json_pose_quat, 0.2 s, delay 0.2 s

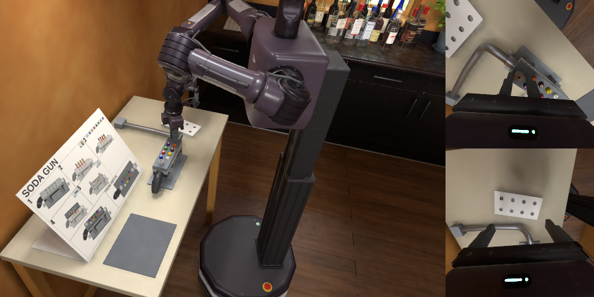R 366 -282 1017, 0 0 -100, -96 27 0, 110. L 389 -80 980, 0 0 -100, -31 95 -1, 27. Base. Camera 314 929 1812, -9 -75 -66, -100 5 9
{"right": {"position": [0.366, -0.282, 1.017], "rotation": [0.002, -0.604, 0.797, 0.000], "gripper": 0.110}, "left": {"position": [0.389, -0.080, 0.980], "rotation": [0.002, -0.158, 0.987, -0.003], "gripper": 0.027}, "base": [0.000, 0.000, 0.000]}

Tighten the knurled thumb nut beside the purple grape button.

{"right": {"rotation": [0.002, -0.603, 0.797, -0.001]}, "left": {"position": [0.388, -0.080, 0.980], "rotation": [0.002, -0.307, 0.952, -0.002]}}
